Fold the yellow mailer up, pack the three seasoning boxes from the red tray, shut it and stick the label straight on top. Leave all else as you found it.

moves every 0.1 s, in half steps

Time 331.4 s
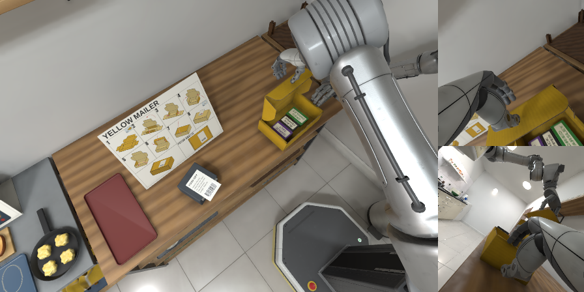C564 R607711407444571458443430457051t513519634i525585635m507588635r489584632e692639394 L560662402504600495565493425030t515472634i525426635m507426635r489426632e542554323

R497510494m499494500
Rm499492500
Ri500496500m499491500
R497500494m499490499
R497486494i500495500m499489499
R495480493m499490499
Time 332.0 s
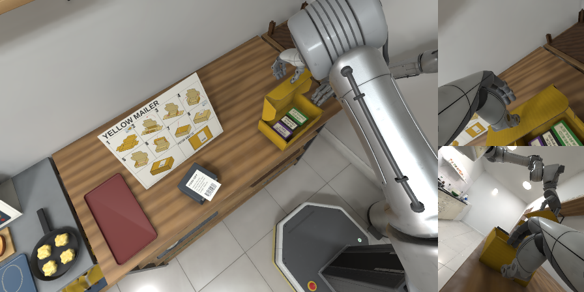C564 R606710406444571458443430457045t513519634i525581635m506579635r489584632e693638394 L560663403504600495565493425030t515472634i525426635m507426635r489426632e542554323

R490482490502498498500i500499500m499493499
R490492488i500502500m500503500
R494508491m500505501
R499518494m501505501
R501520496
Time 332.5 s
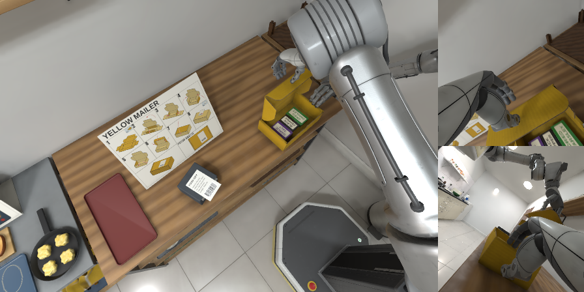C564 R605711405444572458443430456048t513519634i525584635m506583635r489584632e692638394 L560662402504600495565493425030t515472634i525426635m507426635r489426632e542554323

R502516498m500501500
hold
R499510494i500496500m500497500
Ri500494500m500495500
Ri500493500
R497510494m500494500r499499499 L499508496
